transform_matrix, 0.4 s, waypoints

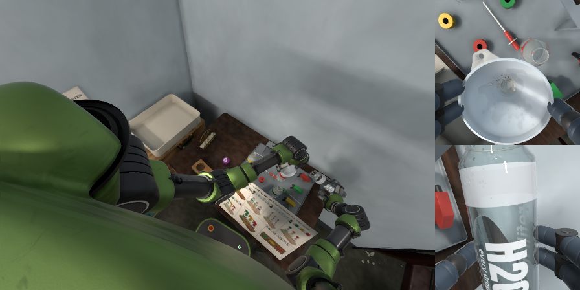R 616 -350 190, 90 14 -40, 43 -33 84, 49, tips 0 -33 145, 12 32 146, -12 32 146. L 569 -121 255, 0 3 -100, 56 -83 -2, 78, tips 0 47 145, 12 -48 147, -12 -49 147. Base. Camera 94 31 1043, 45 26 -86, 50 -87 0
right matrix: 0.017 0.425 0.905 0.616 0.933 -0.332 0.139 -0.350 0.360 0.842 -0.403 0.190; gripper: 0.049; thumb: 0.000 -0.033 0.145; index: 0.012 0.032 0.146; middle: -0.012 0.032 0.146
left matrix: 0.828 0.561 -0.004 0.569 0.561 -0.827 0.027 -0.121 0.012 -0.025 -1.000 0.255; gripper: 0.078; thumb: 0.000 0.047 0.145; index: 0.012 -0.048 0.147; middle: -0.012 -0.049 0.147
base: 0.000 0.000 0.000

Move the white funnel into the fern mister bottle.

right matrix: 0.018 0.425 0.905 0.616 0.934 -0.329 0.137 -0.350 0.356 0.843 -0.403 0.190; gripper: 0.034; thumb: 0.000 -0.004 0.135; index: 0.012 0.011 0.140; middle: -0.012 0.009 0.140
left matrix: 0.965 0.262 0.017 0.464 0.261 -0.965 0.035 -0.075 0.025 -0.030 -0.999 0.242; gripper: 0.063; thumb: 0.000 0.035 0.144; index: 0.012 -0.038 0.147; middle: -0.012 -0.039 0.147
